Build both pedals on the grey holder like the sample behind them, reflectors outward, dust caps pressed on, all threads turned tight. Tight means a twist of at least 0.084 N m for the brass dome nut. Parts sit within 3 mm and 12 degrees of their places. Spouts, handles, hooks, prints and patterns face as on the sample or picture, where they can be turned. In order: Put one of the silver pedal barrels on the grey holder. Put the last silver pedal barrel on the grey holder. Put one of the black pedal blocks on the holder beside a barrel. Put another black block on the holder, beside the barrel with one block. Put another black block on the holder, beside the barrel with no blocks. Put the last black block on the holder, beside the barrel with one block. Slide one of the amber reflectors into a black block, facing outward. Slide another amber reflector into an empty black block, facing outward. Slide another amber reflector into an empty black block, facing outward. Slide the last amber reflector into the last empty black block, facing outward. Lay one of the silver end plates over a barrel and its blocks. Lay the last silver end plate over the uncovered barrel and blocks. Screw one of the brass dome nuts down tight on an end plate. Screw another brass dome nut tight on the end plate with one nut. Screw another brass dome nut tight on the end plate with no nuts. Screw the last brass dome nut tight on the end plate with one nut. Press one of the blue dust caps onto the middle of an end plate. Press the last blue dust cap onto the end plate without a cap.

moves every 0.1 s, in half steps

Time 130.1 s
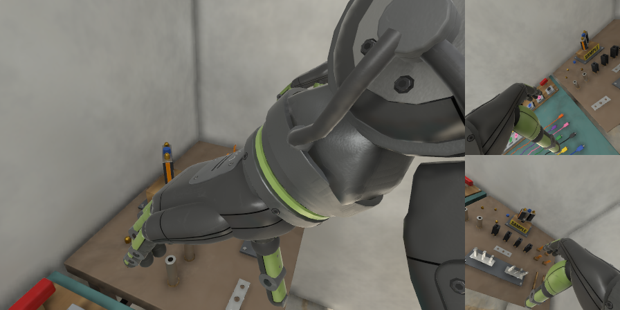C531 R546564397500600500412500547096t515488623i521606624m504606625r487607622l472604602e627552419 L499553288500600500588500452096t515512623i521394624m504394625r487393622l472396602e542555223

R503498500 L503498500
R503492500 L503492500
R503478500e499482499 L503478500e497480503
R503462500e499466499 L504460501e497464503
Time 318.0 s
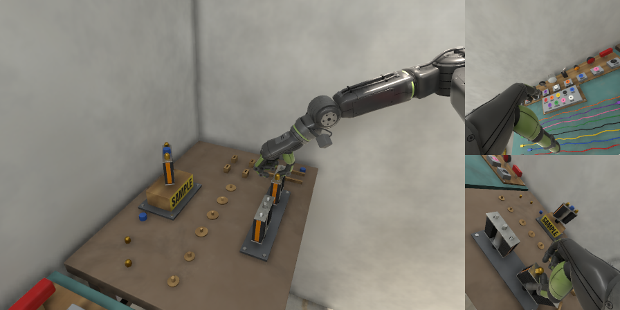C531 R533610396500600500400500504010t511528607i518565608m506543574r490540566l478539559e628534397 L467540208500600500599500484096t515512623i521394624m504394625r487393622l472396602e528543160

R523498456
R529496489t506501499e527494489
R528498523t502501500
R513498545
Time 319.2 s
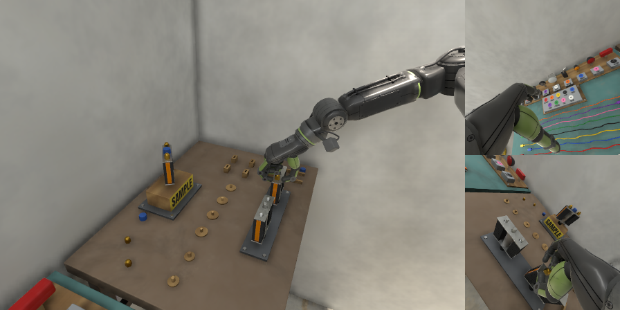C531 R535610392499600500400499503010t517529607i518565608m506543574r490540566l478539559e630533397 L467540207500600500599500484096t515512623i521394624m504394625r487393622l472396602e529543160

R529498522t502501500
R514498546
R494500547t499500500
R480500533
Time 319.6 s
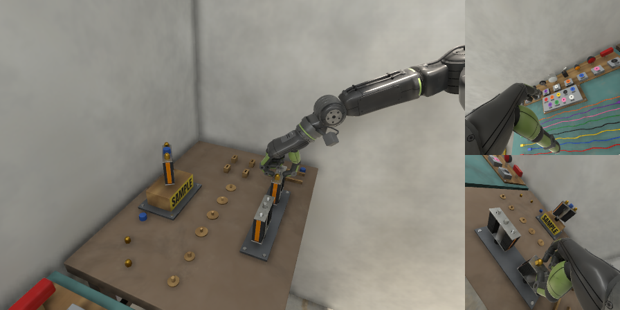C531 R536610400500600500400500503009t518529607i518565608m506543574r490540566l478539559e631532396 L467541207500600500599500484096t515512623i521394624m504394625r487393622l472396602e528543160

R470498502
R475496471
R490496452
R510496449
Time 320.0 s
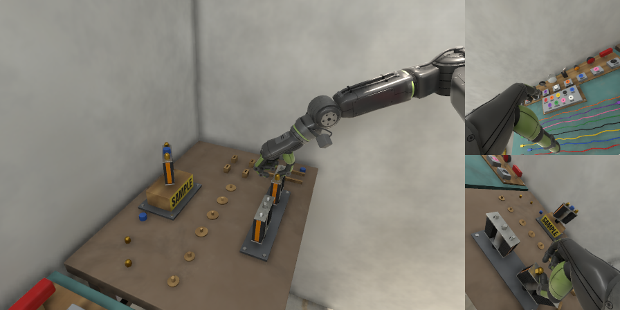C531 R533610396500600500400500504010t511528607i518565608m506543574r490540566l478539559e628534397 L467540208500600500599500484096t515512623i521394624m504394625r487393622l472396602e528543160

R523498456
R529496489t506502499
R528498523t502501499
R514498546t500501500
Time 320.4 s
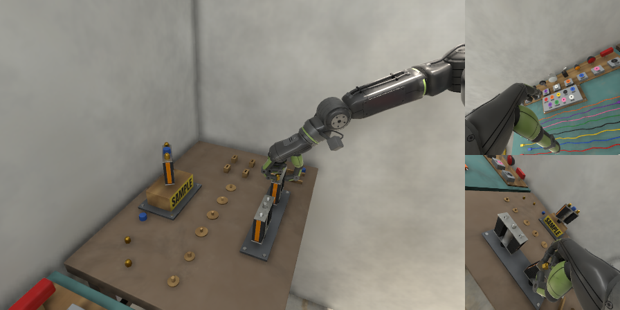C531 R537609394499600500400499503009t519530606i518565608m506543574r490540566l478539559e632531396 L467541207500600500599500484096t515512623i521394624m504394625r487393622l472396602e529543160

R494500547t499500500
R480500533
R470498502
R475496471
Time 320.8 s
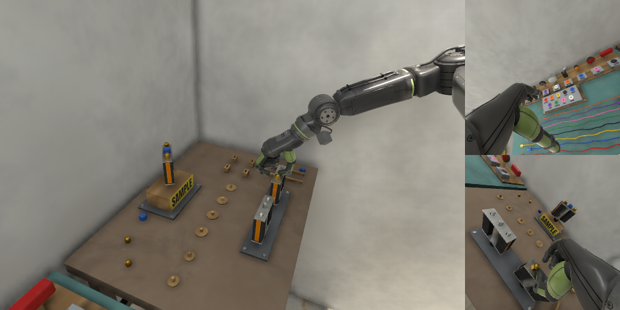C531 R533610399500600500400500503009t518530606i518565608m506543574r490540566l478539559e628533397 L467540208500600500599500484096t515512623i521394624m504394625r487393622l472396602e528543160

R490496452
R508496447
R523498456e521498492
R529496489t506501499e524492489
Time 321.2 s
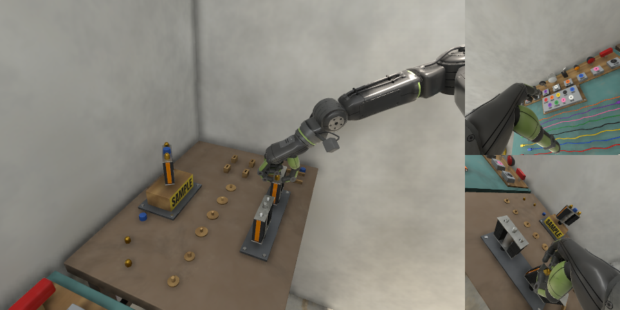C531 R536610392500600500400500503009t517529606i518565608m506543574r490540566l478539559e630533397 L467541207500600500599500484096t515512623i521394624m504394625r487393622l472396602e529543160

R528496523t502500500e521488490
R514500546t500500499
R501500545t499500500
R501500531
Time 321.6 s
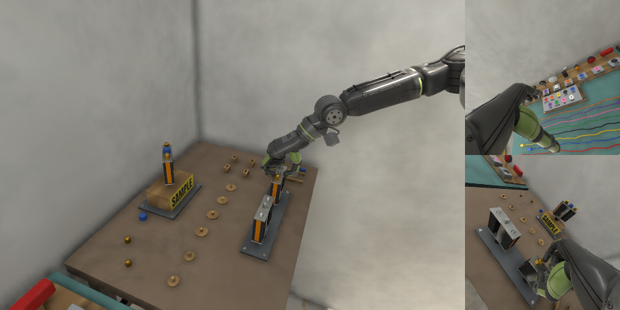C531 R537610399500600500400500503010t518529606i518565608m506543574r490540566l478539559e631532396 L467541207500600500599500484096t515512623i521394624m504394625r487393622l472396602e528543160

hold
hold
hold
R501496496
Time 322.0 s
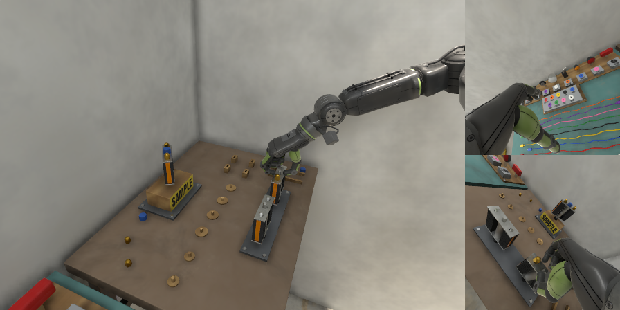C531 R537610400500600500400500503009t518529606i518565608m506543574r490540566l478539559e631532396 L467541207500600500599500484096t515512623i521394624m504394625r487393622l472396602e528543160

hold
hold
R501498499
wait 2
R486496498
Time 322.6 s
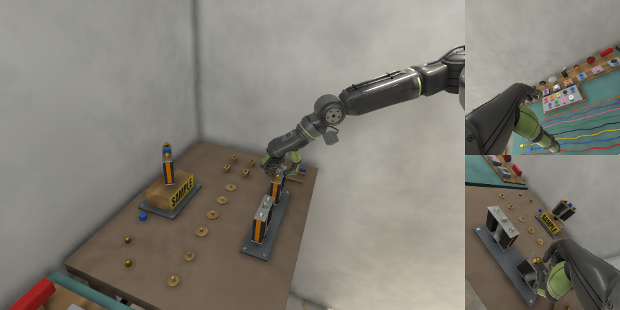C531 R537610400500600500400500503009t518529606i518565608m506543574r490540566l478539559e631532396 L467541207500600500599500484096t515512623i521394624m504394625r487393622l472396602e528543160

R470496494
R470498477
R483498459
R504498449
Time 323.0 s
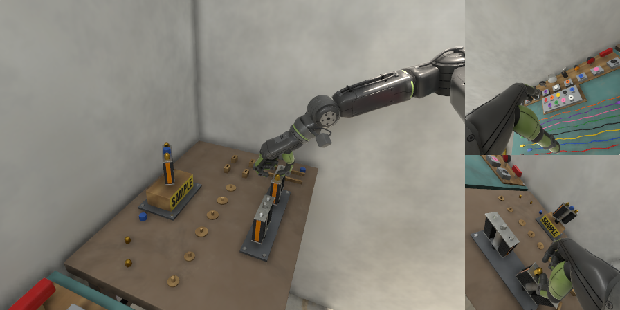C531 R533609397500600501400500504010t510529607i518565608m506543574r490540566l478539559e628534397 L467540208500600500599500484096t515512623i521394624m504394625r487393622l472396602e528543160

R520498450
R526496472t508502499
R531496513t503501499
R519498540t501500500
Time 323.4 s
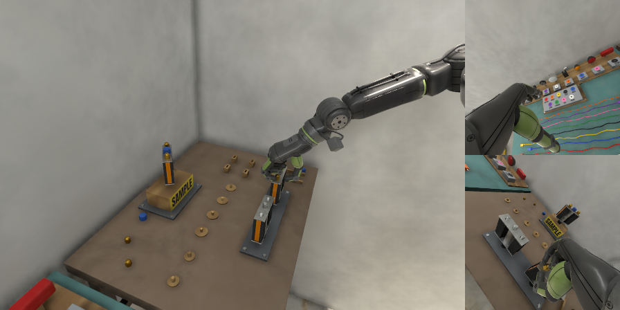C531 R538609394500600500400500503009t518530606i518565608m506543574r490540566l478539559e631531396 L467541207500600500599500484096t515512623i521394624m504394625r487393622l472396602e529543160

R501500551
R483500541t499500500i499498500
R471500514
R473498480
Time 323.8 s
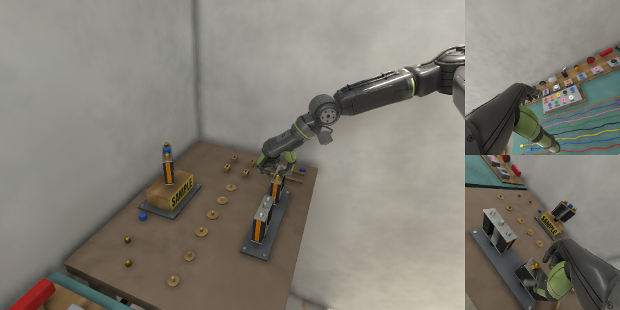C531 R534610400500600499400500503009t518529606i517565608m506543574r490540566l478539559e629533397 L467540208500600500599500484096t515512623i521394624m504394625r487393622l472396602e528543160

R485496455
R504496449
R520496450
R528496471t510501500
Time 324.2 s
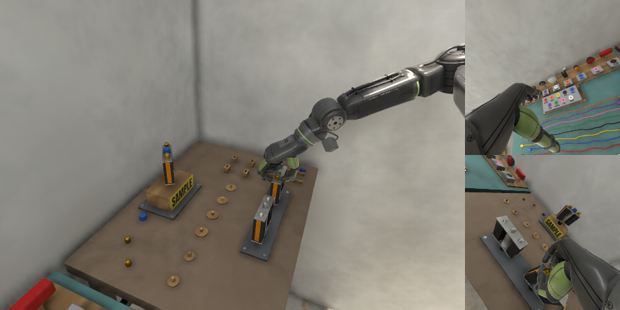C531 R534610393500600500400500503010t515529607i517564608m506543574r490540566l478539559e629532397 L467540208500600500599500484096t515512623i521394624m504394625r487393622l472396602e528543160

R530496512t504501500
R519498540t501500500e514498494
R500500550t499500500
R484500543
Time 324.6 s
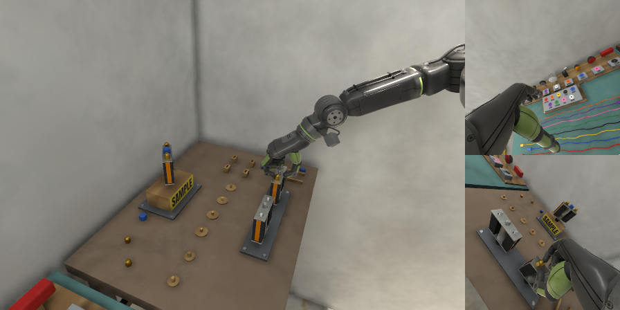C531 R537609399500600500400500503009t518529607i517565608m506543574r490540566l478539559e631531396 L467541207500600500599500484096t515512623i521394624m504394625r487393622l472396602e528543160

R471500514i500499499
R473498480
R485496455
R504494449
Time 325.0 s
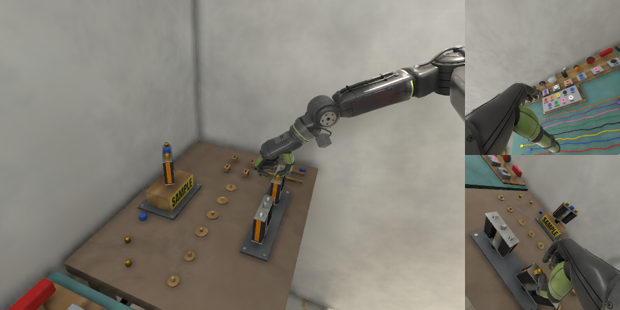C531 R533610398500600500400500504010t512528607i518565608m506543574r490540566l478539559e628533397 L467540208500600500599500484096t515512623i521394624m504394625r487393622l472396602e528543160

R520496450t506501499
R528496477t508502498
R531498513t502501499
R517498541
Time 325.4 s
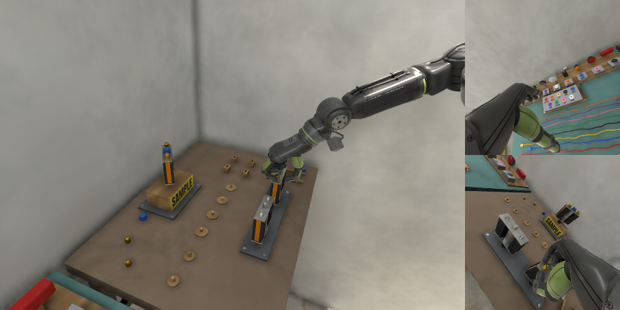C531 R537609393500600500400500503009t518529606i518565608m506543574r490540566l478539559e631530396 L467541207500600500599500484096t515512623i521394624m504394625r487393622l472396602e529543160

R500500550t499500500
R486500541
R471498511
R471496478
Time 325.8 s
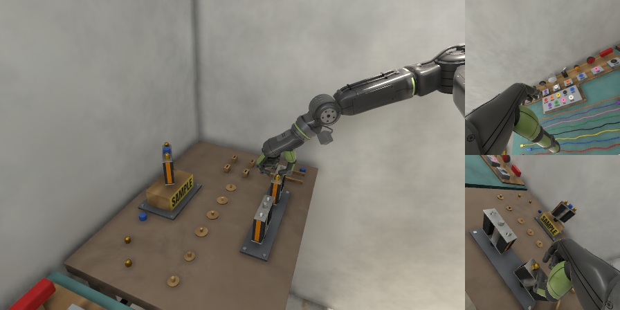C531 R534610400500600499400500503009t518529606i517565608m506543574r490540566l478539559e628532397 L467540208500600500599500484096t515512623i521394624m504394625r487393622l472396602e528543160

R483496457
R504496449
R518498449t506500500
R529498470t508501500
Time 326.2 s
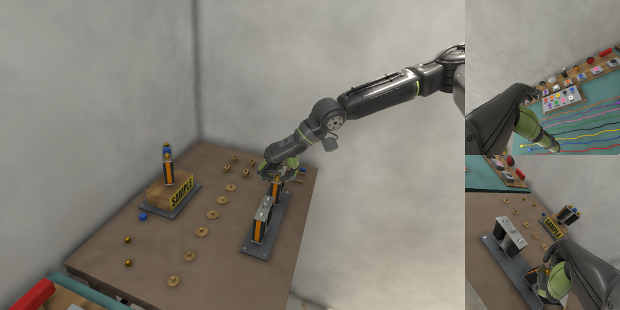C531 R535610392499600500400499503010t517529606i517565608m506543574r490540566l478539559e629532397 L467540208500600500599500484096t515512623i521394624m504394625r487393622l472396602e528543160

R530496512t504501500
R519498540t501500500
R501500551
R483500547t499500500
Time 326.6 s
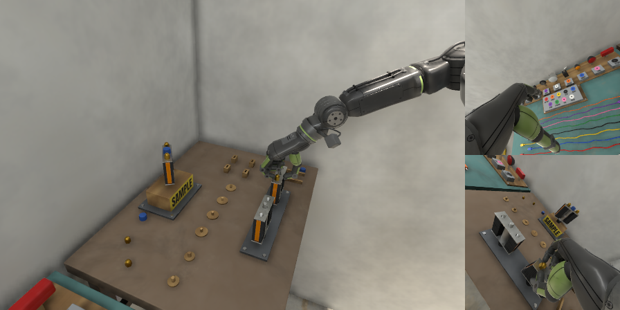C531 R536609398500600500400500503009t518529606i518565607m506543574r490540566l478539559e630530396 L467541206500600500599500484096t515512623i521394624m504394625r487393622l472396602e529543160

R472500529
R473500482
R485496458
R504494449
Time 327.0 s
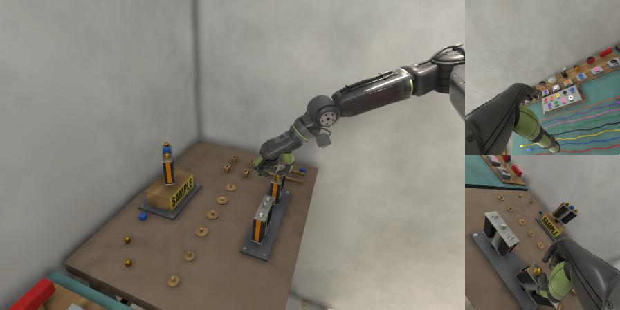C531 R533610398500600500400500504009t512529607i518565608m506543574r490540566l478539559e627532398 L467540208500600500599500484096t515512623i521394624m504394625r487393622l472396602e528543160

R520496447t506500500e517496494
R532496467t509500500
R538496489t514497500
R525492526t511499499
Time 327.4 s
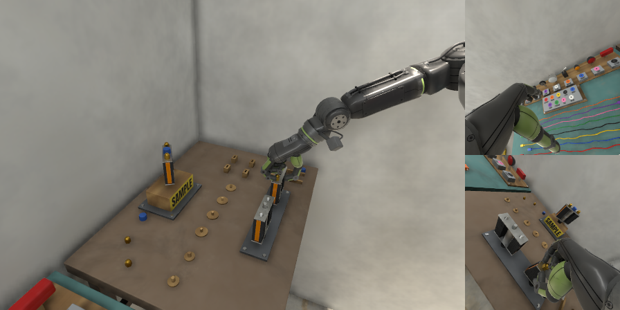C531 R538609394499600500400499503010t517530606i517566608m506543574r490540566l478539559e631530396 L467541207500600500599500484096t515512623i521394624m504394625r487393622l472396602e529543160

R500496547t503500500
R480502544t499500501
R469504518i500498500
R473500482
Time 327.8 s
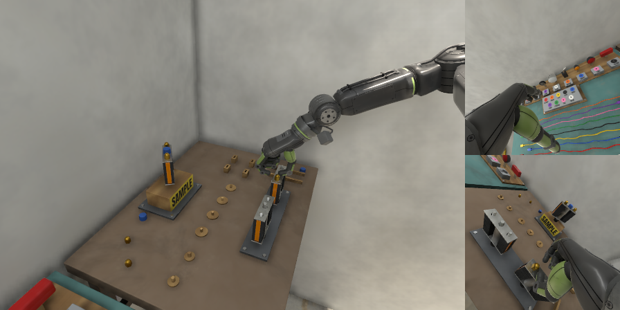C531 R533610400500600499400500503009t518529607i517565608m506543574r490540566l478539559e628532397 L467540208500600500599500484096t515512623i521394624m504394625r487393622l472396602e528543160

R485496458
R506494448
R518496446499496501500t506501499
R519498460497484500500t512500500
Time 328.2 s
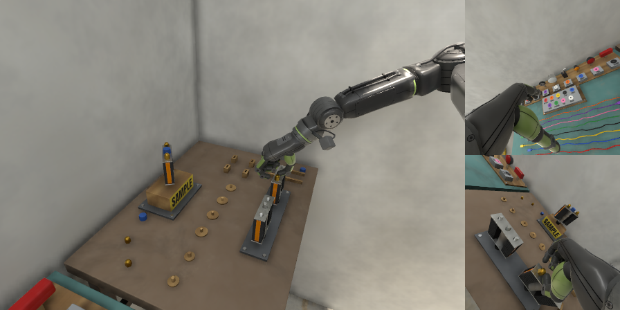C531 R534610395499600501400499501006t503532605i517565608m506543574r490540566l478539559e629531397 L466540209500600500599500484096t515512623i521394624m504394625r487393622l472396602e529543160

R513498471497472497500t516498500
R511498480497468497500t520497500
R509498484499468499500t520497500
R508498483499478499500t521497500
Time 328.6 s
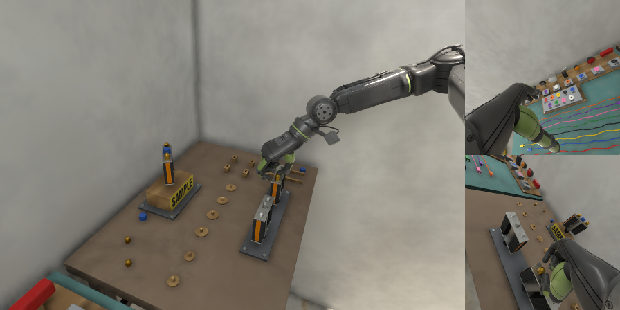C531 R533610396499600500402499478008t507531606i517565608m506543574r490540566l478539559e628532397 L467541208500600500599500484096t515512623i521394624m504394625r487393622l472396602e529543159

Rt521498499
R511498477t520498499
Rt520499498
R504496496501502501500t500501500
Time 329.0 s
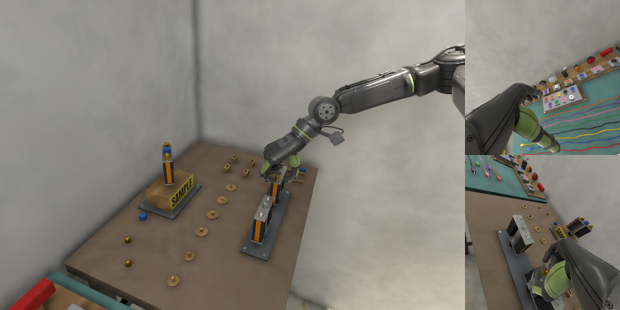C531 R535609392500600500403500477010t528529605i517565608m506543574r490540566l478539559e628533397 L468540206500600500599500484096t515512623i521394624m504394625r487393622l472396602e529543160

R499502504500500500500t493500502
R499502510500486500500t492500502
R502500510500472500500t494500501
R503500508500466500500
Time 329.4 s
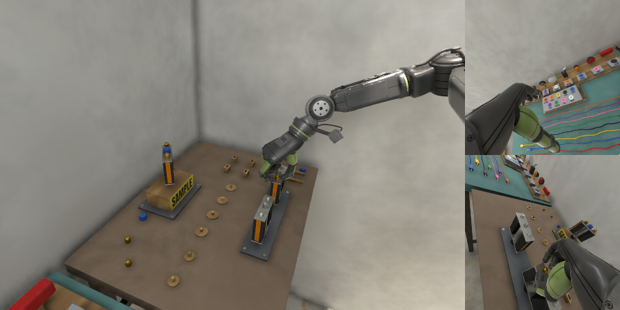C531 R535610394500600500407500464009t519529607i517565608m506543574r490540566l478539559e627534398 L467541208500600500599500484096t515512623i521394624m504394625r487393622l472396602e528543160

R502498507500468500500
R502496504500480500500
R503496500500492500500
R501498499
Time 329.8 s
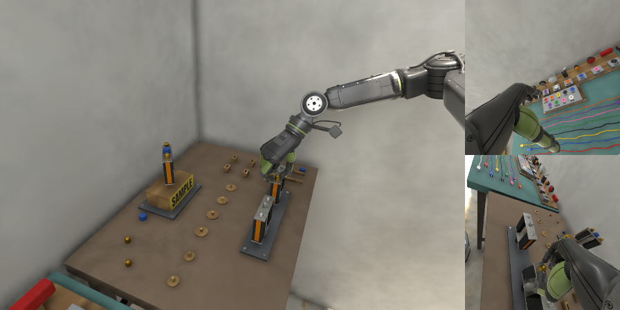C531 R535610395500600499412500453009t518529607i517565608m506543574r490540566l478539559e625536399 L467541207500600500599500484096t515512623i521394624m504394625r487393622l472396602e528543160

hold
Rt500505500i501495500
hold
Rt500502500i501495500
Rt500498500i501495500
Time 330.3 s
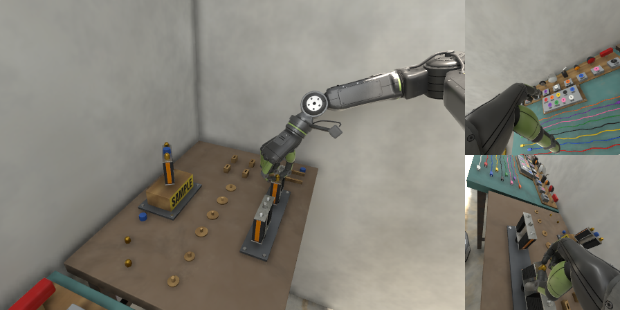C531 R535610396500600499412500453004t518532607i519559608m506543574r490540566l478539559e625536399 L467540208500600500599500484096t515512623i521394624m504394625r487393622l472396602e528543160

Ri500495500
Rt500499499i500495499
Rt500503498i500497498
Rt501511495i502492494m500501498r500500498l501500498
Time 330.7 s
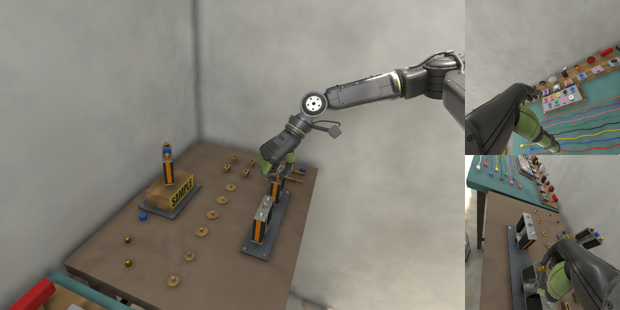C531 R534610395500600499412500453004t518530607i519556608m506543574r490540566l478539559e624536399 L467541207500600500599500484096t515512623i521394624m504394625r487393622l472396602e528543160

Rt501517492i503486490m500500497r500500497
Rt502518490i504483488m500500497r500500497l501501497
R503498497500502500500t502518490i504482488m500500497r500500497
R501498499500514500500i504481487m500500497r500500497l501500498
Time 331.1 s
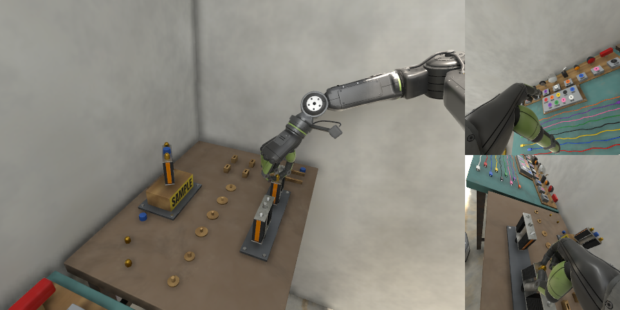C531 R535610395500600499411499454002t517533607i518557609m507544570r490540562l479540556e625536399 L467540207500600500599500484096t515512623i521394624m504394625r487393622l472396602e528543160

R503498500500526500500m500500497r500500497l500500498
R503500500501524501500m500500497r500500497l500500498
R503500500500516500500
R501500501501514499500i504481487m500500497r500501497l500501498
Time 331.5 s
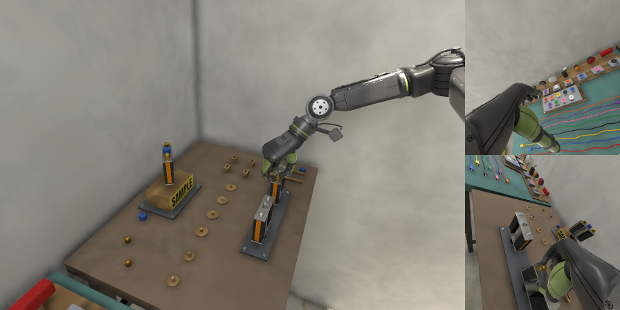C531 R535610395499600499406499467002t516533607i518557609m507544566r490540559l479540554e627534398 L467541207500600500599500484096t515512623i521394624m504394625r487393622l472396602e528543160

R501500501501512499500
R501498499500498500500
Rm500501498r499501499l500501499
hold
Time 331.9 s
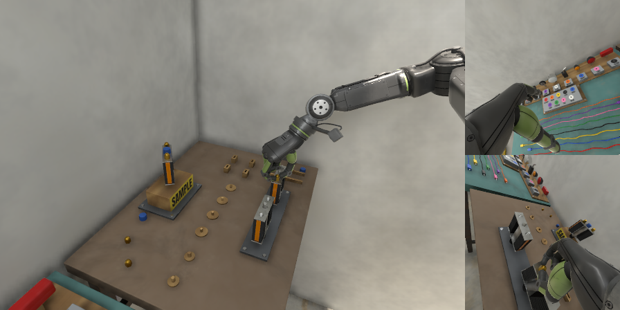C531 R535610395500600499405499468002t516533607i519557609m507544564r490541557l479541552e627534398 L467541207500600500599500484096t515512623i521394624m504394625r487393622l472396602e528543160

R501498499500500500500
Ri504481486r500502499l500500499
Rt504514493i503485490r500501499
Rt501505498i501494497r500499500l501500500
Rt500499500i500501500l500500501
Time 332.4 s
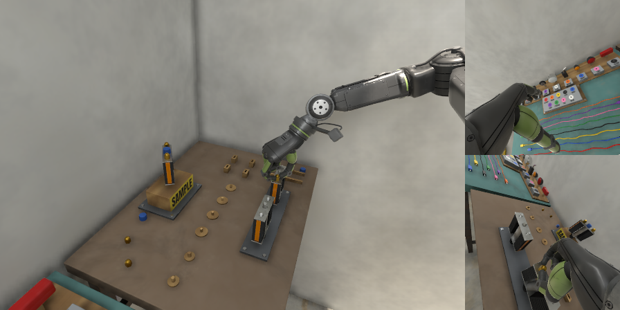C531 R535610395499600499405499467003t516533607i518557609m507545563r490542556l478542551e627534398 L467541207500600500599500484096t515512623i521394624m504394625r487393622l472396602e528543160

Rt500496501i500503500
Rt500494501i500505500
Rt500492499i499512499m500499505r500499502l500500502
Rt501496499i499509499m500498507r500499506l501498505
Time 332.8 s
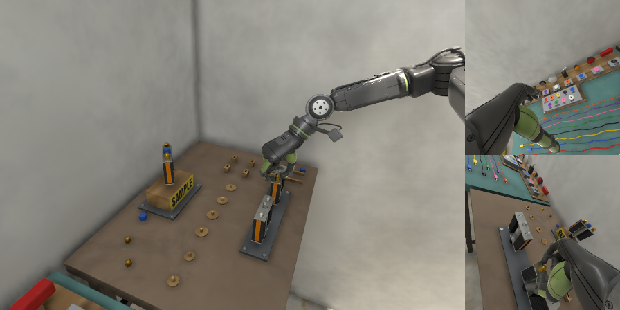C531 R535610395500600499405499468012t516526608i518563609m507544564r490541557l478542552e627534398 L467541207500600500599500484096t515512623i521394624m504394625r487393622l472396602e528543160

Rt501500499i499505499m500499509r500499505l501499503
Ri499500500l501498504
Rm500501504r500500502
Ri500499500r500500502l501499503
